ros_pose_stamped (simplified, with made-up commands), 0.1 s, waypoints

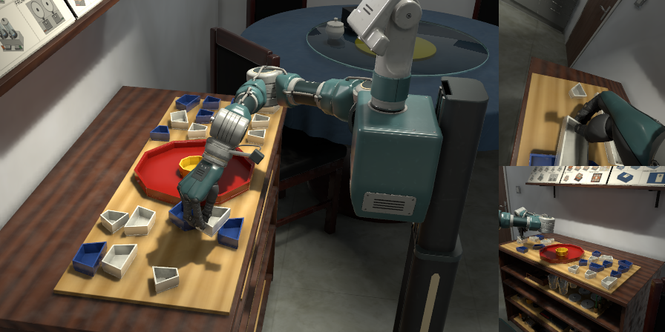R 429 52 108, -1 -3 -100, 56 83 -3, 0, tips 14 41 125, 23 54 126, 6 54 125, -10 41 56, -22 41 51. Base. Camera 174 1240 944, 11 -86 -49, -99 -14 3
pose: {position: {x: 0.4291, y: 0.0518, z: 0.1084}, orientation: {x: -0.293, y: -0.956, z: 0.017, w: 0.002}}
gripper: {position: 0.0000}
thumb: {thumb_x: 0.0143, thumb_y: 0.0406, thumb_z: 0.1248}
index: {index_x: 0.0232, index_y: 0.0539, index_z: 0.1259}
middle: {middle_x: 0.0065, middle_y: 0.0543, middle_z: 0.1254}
ring: {ring_x: -0.0103, ring_y: 0.0414, ring_z: 0.0563}
little: {little_x: -0.0217, little_y: 0.0413, little_z: 0.0510}
base: {forward: 0.0000, left: 0.0000, turn_left: 0.000}

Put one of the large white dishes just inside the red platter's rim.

pose: {position: {x: 0.4455, y: 0.0137, z: 0.1080}, orientation: {x: -0.371, y: -0.928, z: 0.025, w: 0.006}}
thumb: {thumb_x: 0.0168, thumb_y: 0.0614, thumb_z: 0.1163}
index: {index_x: 0.0210, index_y: 0.0432, index_z: 0.1217}
middle: {middle_x: 0.0057, middle_y: 0.0459, middle_z: 0.1210}
ring: {ring_x: -0.0103, ring_y: 0.0424, ring_z: 0.0559}
little: {little_x: -0.0211, little_y: 0.0409, little_z: 0.0516}
base: {forward: 0.0000, left: 0.0002, turn_left: 0.000}
